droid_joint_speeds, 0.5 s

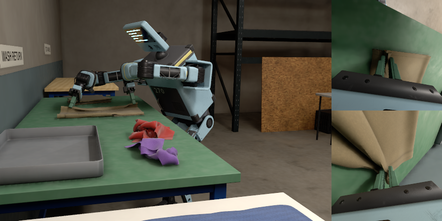R joints 112 38 -76 88 65 -56 88, 708 -161 39, 59 33 -74, 39 68 62, 12. L joints 131 -12 -93 99 -78 107 -96, 325 -63 38, 2 39 -92, 46 81 35, 12. Torso joints 286. Base. Camera 1576 1591 339, -67 -72 -17, -73 68 1

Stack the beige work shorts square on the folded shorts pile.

[0.00, 0.02, 0.01, 0.01, 0.01, -0.01, -0.01, 0.69, 0.00, 0.00, 0.01, -0.01, 0.01, 0.00, 0.00, 0.68, 0.000, 0.000, 0.000, 0.000]
